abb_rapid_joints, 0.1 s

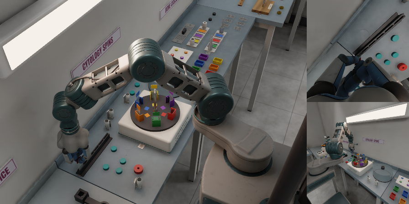R joints 17 -52 44 83 0 53 -145, 597 212 78, 0 1 -100, -100 0 0, 0, tips 0 -8 157, -23 0 96, 0 8 157, 16 0 128. Torso joints 588. Base. Camera 25 736 1055, 33 -64 -69, -89 -45 -1
MoveAbsJ [17.4,-51.8,44.0,82.9,-0.3,52.8,-145.4], vmax, fine, tool0;
g_MoveTo 0.0;
Set_thumb [0.0,-8.1,156.8];
Set_index [-22.5,0.0,96.4];
Set_middle [0.0,7.6,156.5];
Set_ring [15.7,0.0,127.9];
Set_torso [587.6];
Set_base [0.0,0.0,0.0];

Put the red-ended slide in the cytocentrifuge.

MoveAbsJ [17.4,-51.8,43.7,82.9,-0.3,53.1,-145.4], vmax, fine, tool0;
Set_thumb [0.0,-3.5,154.3];
Set_index [-23.4,0.0,97.9];
Set_middle [0.0,-0.1,152.0];
Set_ring [18.8,0.0,124.7];
Set_base [0.1,0.0,0.0];
